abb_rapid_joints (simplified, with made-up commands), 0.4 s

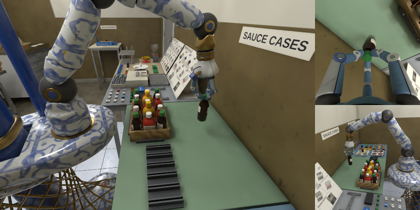R joints 15 28 -3 85 -1 57 -102, 574 -176 190, 15 -9 -98, 10 99 -8, 18, tips 0 -18 146, 15 8 146, -14 9 146. Torso joints 529. Base. Camera 180 -561 465, 36 77 -53, 91 -42 0
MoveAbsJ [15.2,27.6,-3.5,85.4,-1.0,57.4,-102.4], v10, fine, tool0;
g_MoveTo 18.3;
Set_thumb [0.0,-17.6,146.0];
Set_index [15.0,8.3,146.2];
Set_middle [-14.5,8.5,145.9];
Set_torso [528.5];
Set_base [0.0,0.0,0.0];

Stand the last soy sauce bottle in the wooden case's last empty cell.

MoveAbsJ [7.1,13.9,-3.8,99.5,-3.8,59.7,-86.5], v300, fine, tool0;
g_MoveTo 3.6;
Set_thumb [0.0,-5.9,140.8];
Set_index [-0.9,-0.8,137.2];
Set_middle [0.4,-0.5,137.9];
Set_base [-0.2,0.1,0.0];
